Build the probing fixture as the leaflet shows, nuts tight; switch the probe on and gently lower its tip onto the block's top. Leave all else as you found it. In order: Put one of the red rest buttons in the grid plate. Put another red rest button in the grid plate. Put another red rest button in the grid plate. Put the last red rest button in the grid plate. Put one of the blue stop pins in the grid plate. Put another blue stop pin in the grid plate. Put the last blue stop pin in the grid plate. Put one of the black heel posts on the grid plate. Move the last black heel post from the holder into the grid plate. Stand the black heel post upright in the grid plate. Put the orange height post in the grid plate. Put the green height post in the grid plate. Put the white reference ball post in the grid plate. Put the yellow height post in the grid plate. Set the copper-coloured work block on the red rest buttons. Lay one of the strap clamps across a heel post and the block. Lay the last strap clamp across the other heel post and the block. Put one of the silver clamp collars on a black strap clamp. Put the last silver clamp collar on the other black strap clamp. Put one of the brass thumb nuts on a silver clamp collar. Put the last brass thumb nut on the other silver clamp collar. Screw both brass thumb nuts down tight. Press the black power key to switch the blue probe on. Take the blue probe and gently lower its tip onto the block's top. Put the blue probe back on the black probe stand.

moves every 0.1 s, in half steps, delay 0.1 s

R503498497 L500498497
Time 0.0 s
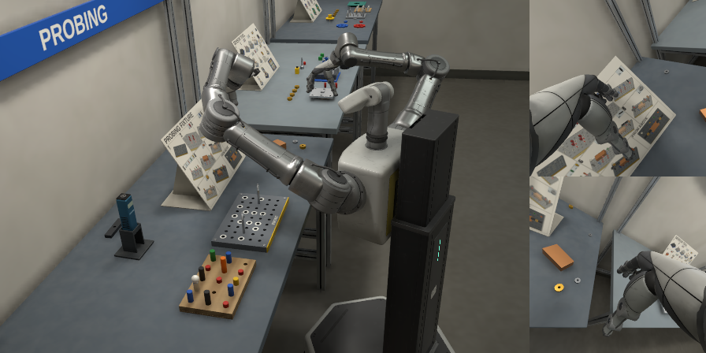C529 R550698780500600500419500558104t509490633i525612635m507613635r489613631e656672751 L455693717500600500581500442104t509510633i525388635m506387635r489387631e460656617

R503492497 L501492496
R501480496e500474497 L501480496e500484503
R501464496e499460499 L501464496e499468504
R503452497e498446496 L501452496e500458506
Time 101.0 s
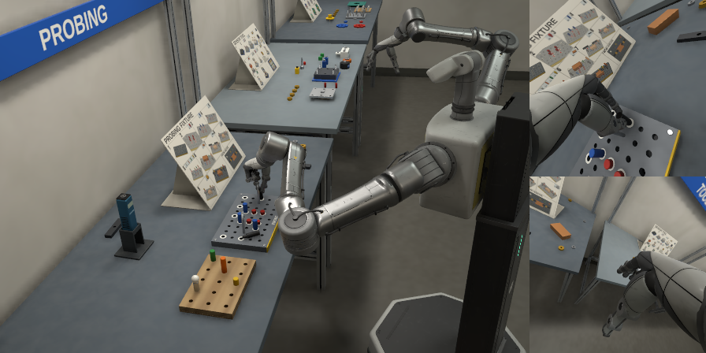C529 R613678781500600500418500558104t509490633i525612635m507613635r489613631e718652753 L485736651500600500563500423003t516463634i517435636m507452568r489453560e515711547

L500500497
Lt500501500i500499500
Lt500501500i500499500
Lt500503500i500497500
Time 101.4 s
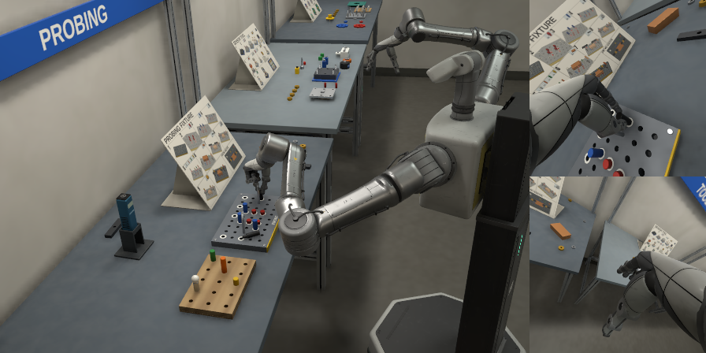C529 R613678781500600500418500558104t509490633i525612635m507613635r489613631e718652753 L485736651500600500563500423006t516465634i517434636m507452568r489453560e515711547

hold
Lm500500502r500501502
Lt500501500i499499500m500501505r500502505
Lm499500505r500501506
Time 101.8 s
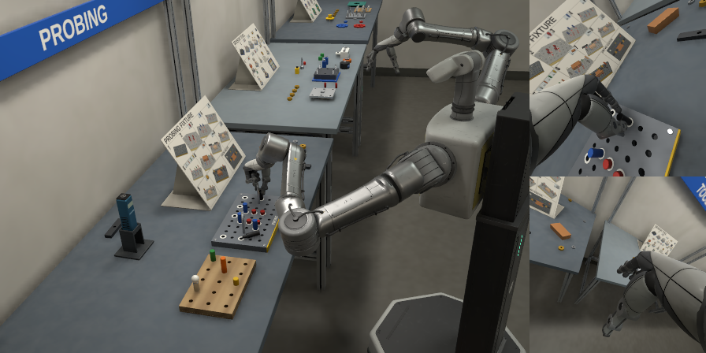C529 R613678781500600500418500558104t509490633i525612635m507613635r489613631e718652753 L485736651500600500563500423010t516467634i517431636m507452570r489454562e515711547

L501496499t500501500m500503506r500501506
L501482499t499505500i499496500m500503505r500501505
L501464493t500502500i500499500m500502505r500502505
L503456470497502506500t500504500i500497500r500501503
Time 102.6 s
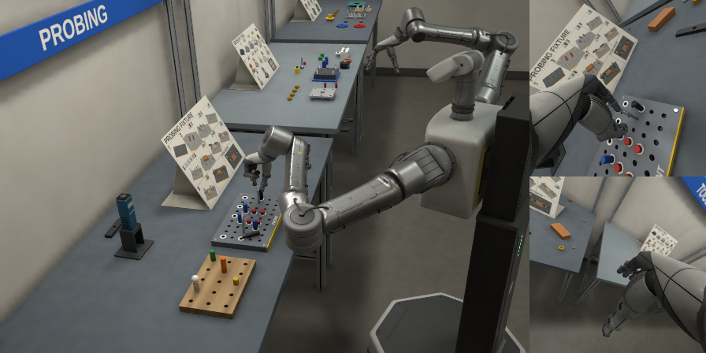C529 R613678781500600500418500558104t509490633i525612635m507613635r489613631e718652753 L484724635487599493558502418017t515473634i517426636m507454579r489457571e519699533

L499480400487512520500t500501500i500499500m500499501
L501486398487512520500t499504500i499496500m500499501
L501490401487512518500t499507500i500493500
L500494422489510515500t499510500i500490500
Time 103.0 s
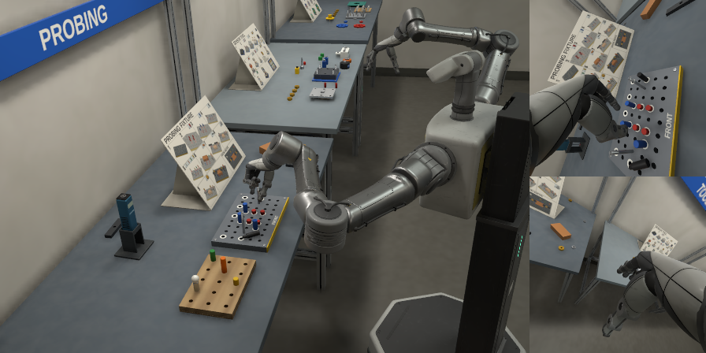C529 R613677781500600500418500558104t509490633i525612635m507613635r489613631e718652753 L483721613471595486550502413023t514477634i516422636m507453580r489457571e534681513

L500498443492506512500t498511500i500489500e559392467
L499500450493506510500t498511500i500489500e566336495
L501500455493506510500t498511500i500489500e568314526
L503504440492508512500t498510500i500490500e567354531
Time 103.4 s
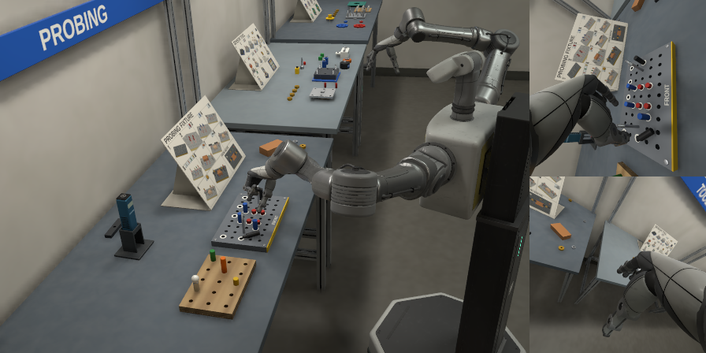C529 R613678781500600500418500558104t509490633i525612635m507613635r489613631e718652753 L482720601462591482545502411044t512490634i516407636m507453580r489457571e549648511

L505522420489510515500e559422510
L502542429494508513500
L503568464
L498568490
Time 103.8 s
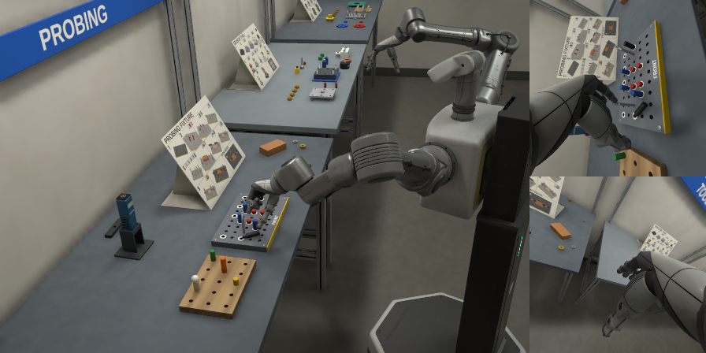C529 R613677781500600500418500558104t509490633i525612635m507613635r489613631e718652753 L483730589453586480540500408054t511497634i516401636m507453580r489457571e555643510

L499550499
L503528500
hold
hold
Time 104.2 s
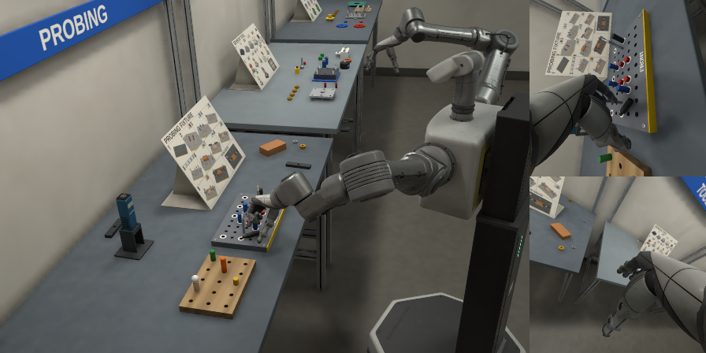C529 R613678781500600500418500558104t509490633i525612635m507613635r489613631e718652753 L482737589454586480540500408054t511497634i516401636m507453580r489457571e552649509

hold
hold
L501506499
L504512498500502500500
L504516498
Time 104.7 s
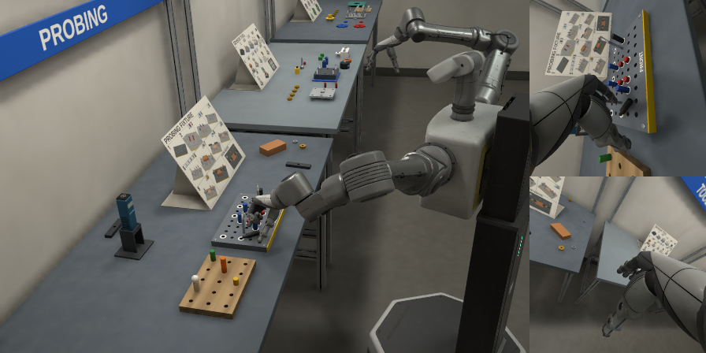C529 R613678781500600500418500558104t509490633i525612635m507613635r489613631e718652753 L483738589454586480540500408054t511497634i516401636m507453580r489457571e551650508

L503518500
L501516499
L501514499
hold
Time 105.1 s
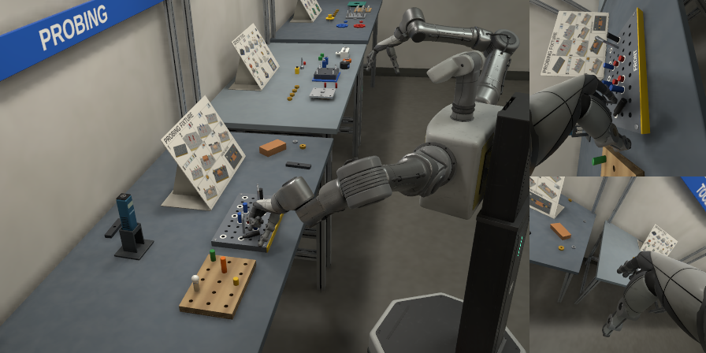C529 R613678781500600500418500558104t509490633i525612635m507613635r489613631e718652753 L483742589454586480539500408054t511497634i516401636m507453580r489457571e550653508

hold
hold
Lt500499500i500502500
Lt501497500i500504500
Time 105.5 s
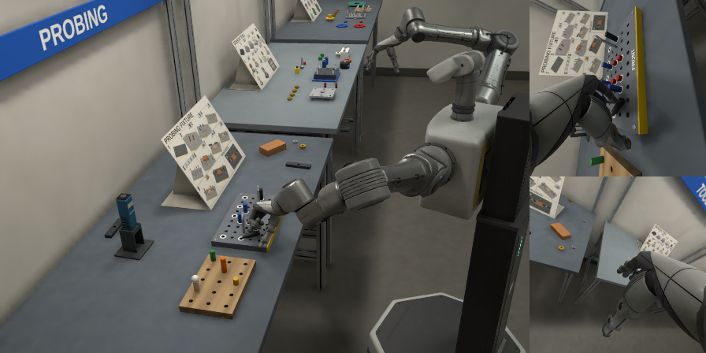C529 R613678781500600500418500558104t509490633i525612635m507613635r489613631e718652753 L483743589454586480539500408054t511497634i516401636m507453580r489457571e549653508

hold
Lt501497500
Lt500498500i500503500
Lt500501500i500500499
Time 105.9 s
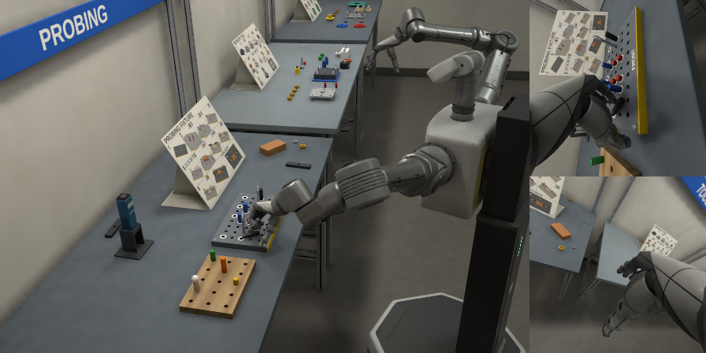C529 R613678781500600500418500558104t509490633i525612635m507613635r489613631e718652753 L483743589454586480539500408049t511494634i516405636m507453580r489457571e549653508

Lt500499500i500501500
Lt500494500i500505500m500500499r500500499
Lt500498500i500504500m499500500r500500501
Lt501497500
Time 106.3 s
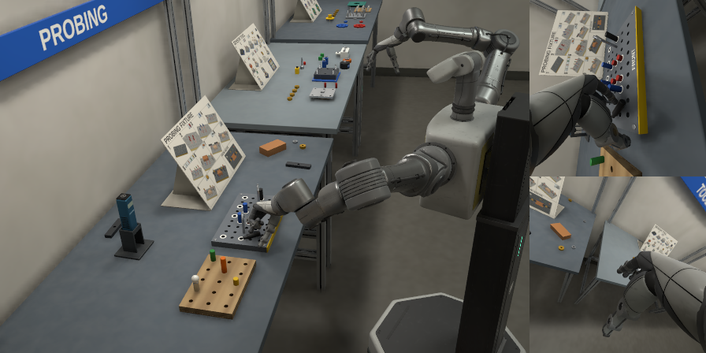C529 R613678781500600500418500558104t509490633i525612635m507613635r489613631e718652753 L483742589454586480539500408044t512491634i516409636m507453579r489456571e549653508

Li500502500m500500501r500500501
Lt500495500i500506500m500500499r500500498
Lt500500499i500499500m500500501r500500499
Lt499500500i500501500
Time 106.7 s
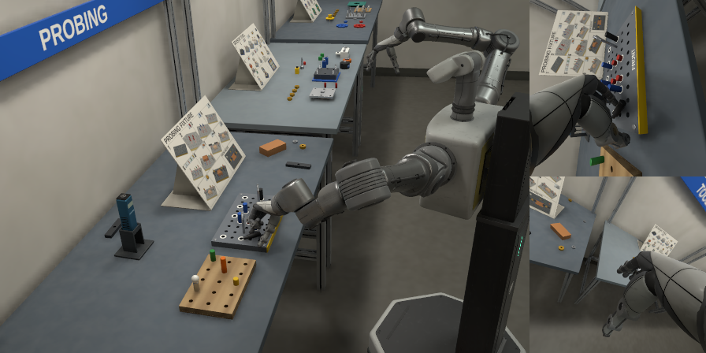C529 R613678781500600500418500558104t509490633i525612635m507613635r489613631e718652753 L483742589454586480539500408039t512488634i516413635m507453580r489456571e549653508

Lt500496500i500506500m500500499r500500499
L500500500t500498500i500503500m501500500r500500501
L500500503t501495500i500504500
L500498503t500498500i500502500m500500501
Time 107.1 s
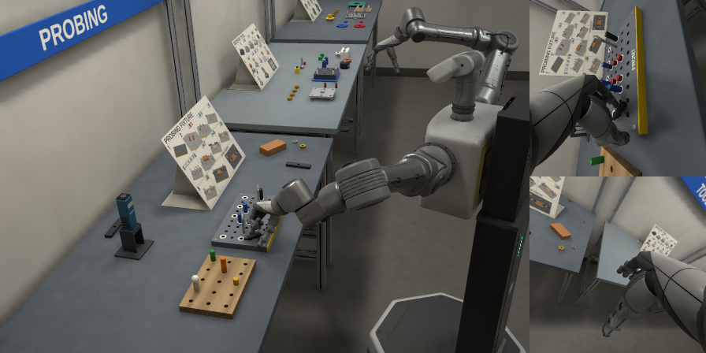C529 R613678781500600500418500558104t509490633i525612635m507613635r489613631e718652753 L483743589454586480539500408035t513486634i516416635m507453580r489457571e549654508

L500498503t501495500i500505500
L500498503t501493500i500505500
L500500503t502490500i500505500
L499500504t502490500i500505500
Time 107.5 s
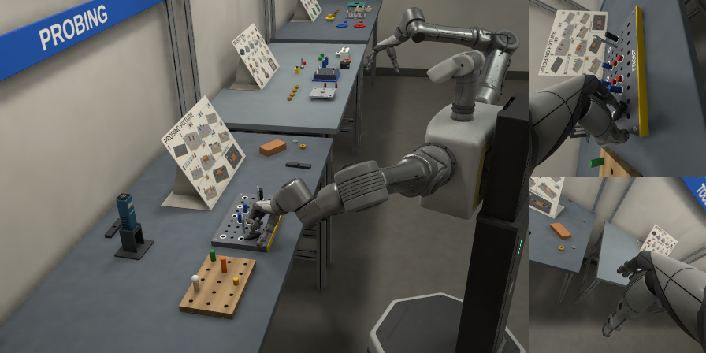C529 R613678781500600500418500558104t509490633i525612635m507613635r489613631e718652753 L482743590454586480539500408027t514480634i516421635m507453580r489457571e548655508

Lt502490500i500507500
L501500501t502491500i500505500
Lt501497500i500505500
Lt501497500i500505500
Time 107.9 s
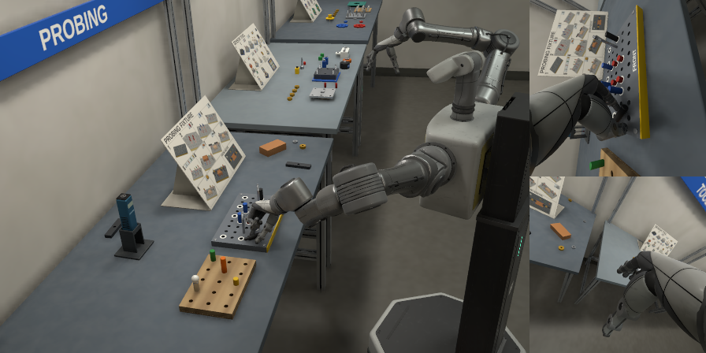C529 R613678781500600500418500558104t509490633i525612635m507613635r489613631e718652753 L482743591454586480539500408012t515468634i517427636m507453580r489457571e548656508

Lt500498500i500505500
Lt500497500i500506500
Lt500497500i500506500
Lt501496500
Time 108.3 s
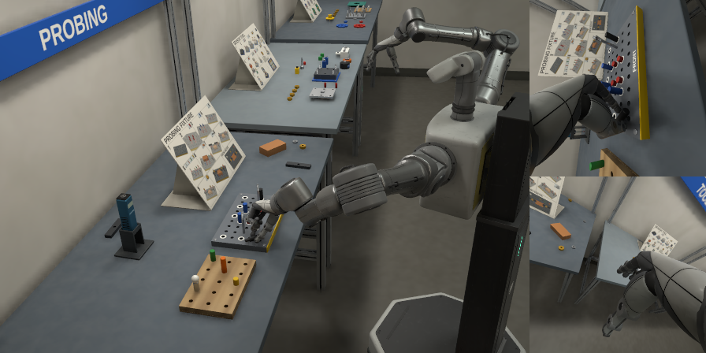C529 R613678781500600500418500558104t509490633i525612635m507613635r489613631e718652753 L482743591454586480539500408007t516466634i516432636m507453580r489457571e548656508

Lt500499500i501503499
Lt500495499i501508498m500500499r500500499
Lt501493498i502510497m500500496r500500497
Lt500495499i500505499
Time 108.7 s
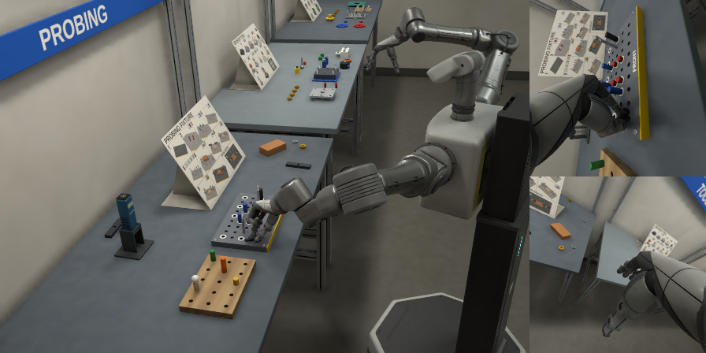C529 R613678781500600500418500558104t509490633i525612635m507613635r489613631e718652753 L482743591454586480539500408004t516464634i517436636m507453580r489457571e548656508

Lm500500496r500500497
Lt500495499m500500497r500500497
Li501504499m500500497r500500497
hold
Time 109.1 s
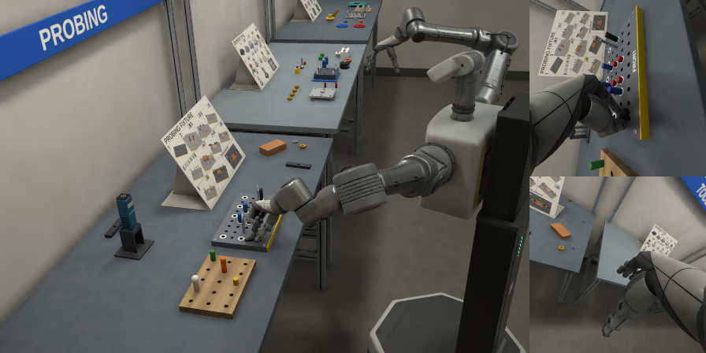C529 R613678781500600500418500558104t509490633i525612635m507613635r489613631e718652753 L482743591454586480539500408004t516464634i517436636m507453575r489456567e548656508

Lm500500498r500499498
hold
L501492499t501494498i501505498
L501478499t501493498i501506498m500500499r500499499
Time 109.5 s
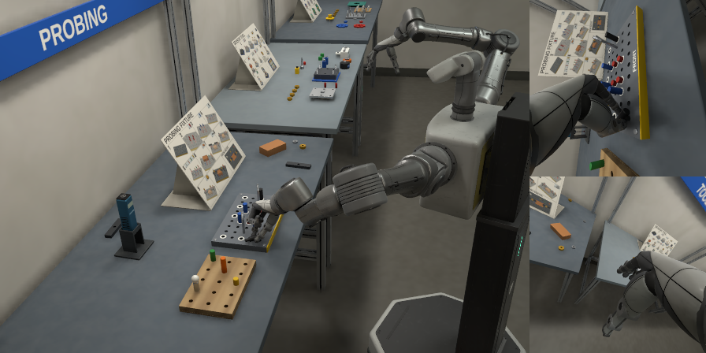C529 R613678781500600500418500558104t509490633i525612635m507613635r489613631e718652753 L482743591454586480539500408004t516464634i517436636m507453573r489456565e548656508

L499464499503498497500t501496499i500504499
L497456500510494492500
L494458497516490488500t500495499i500505499r500500501
L491468495522486482500
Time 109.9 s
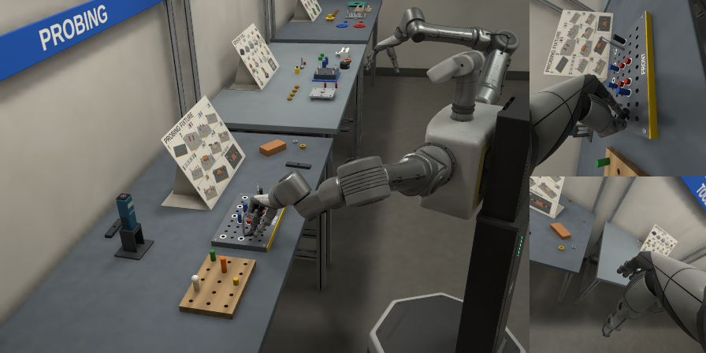C529 R613678781500600500418500558104t509490633i525612635m507613635r489613631e718652753 L481735591458589483542503409004t516464634i517436636m507453572r489455564e552649509

L490478496524484479500
L489482498527484479500t501496499i501504499m500500501
L488486495527482479500
L488488495526482480500
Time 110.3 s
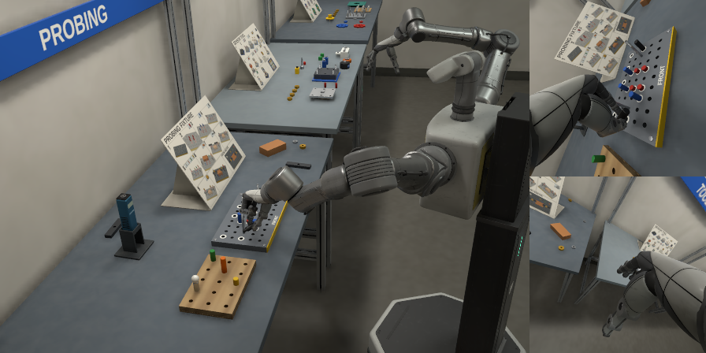C529 R613678781500600500418500558104t509490633i525612635m507613635r489613631e718652753 L479731591474597497554512416004t516464634i517436636m507453573r489455565e554645509

L490490496526484480500
L490490496526484480500
L490492493524484479500
L491494495524484479500
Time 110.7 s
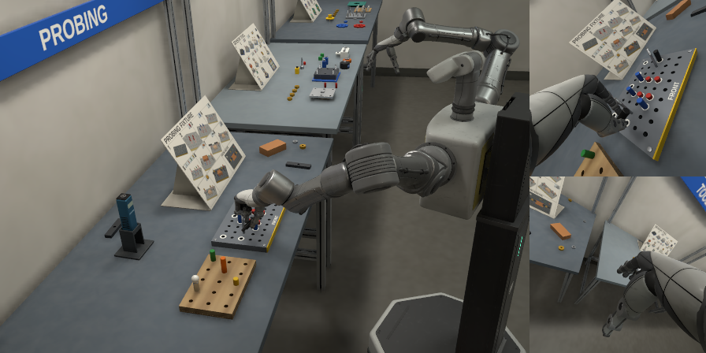C529 R613678781500600500418500558104t509490633i525612635m507613635r489613631e718652753 L477729591489598514566518427004t516464634i517436636m507453573r489455565e554643511

L490496496526484480500
L490496496526484480500
L490496493524484479500
L491496495524482479500
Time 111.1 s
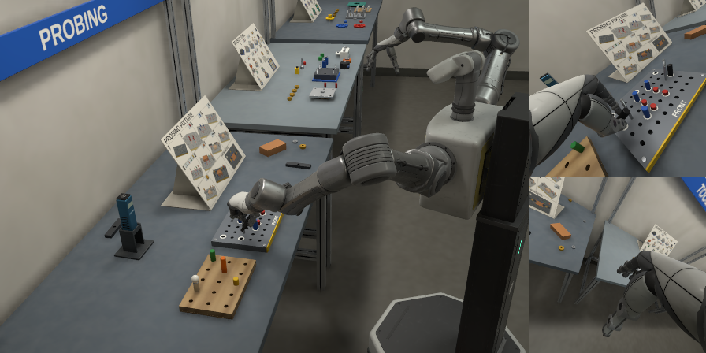C529 R613677781500600500418500558104t509490633i525612635m507613635r489613631e718652753 L476729591502594533577519440004t516464634i517436636m507453573r489455565e552638516

L493498496526482480500
L491500495526484480500
L491502495526484477500
L491502495527484479500
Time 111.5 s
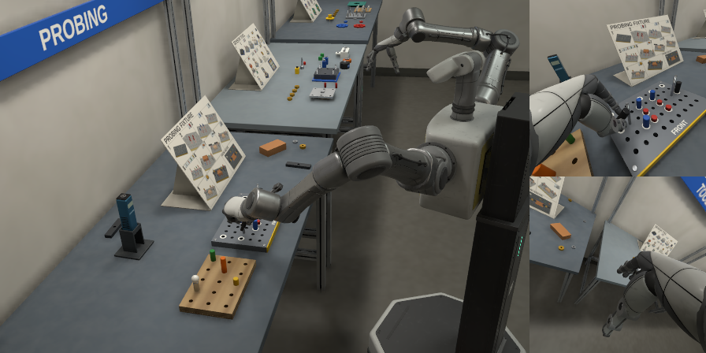C529 R613677781500600500418500558104t509490633i525612635m507613635r489613631e718652753 L474728591512585551587516454004t516464634i517436636m507453573r489455565e550639517

L491502495526484480500
L493502496526484480500e490520493
L493504496524482479500e490524491
L494506495524482479500
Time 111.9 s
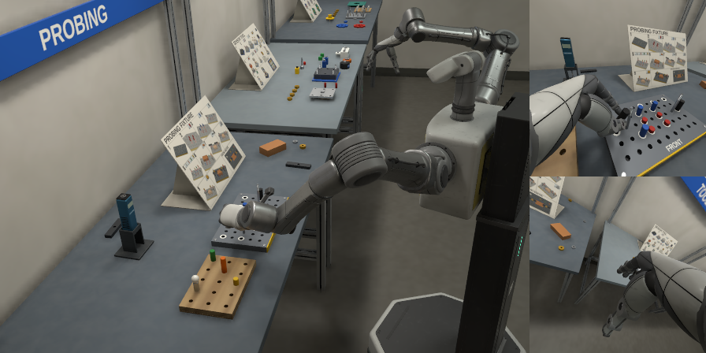C529 R613677781500600500418500558104t509490633i525612635m507613635r489613631e718652753 L472728591517571569594509467004t516464634i517436636m507453573r489455565e548644515

L494506497526484480500
L494508497525486482500
L496512496518488486500
L500520497511492491500
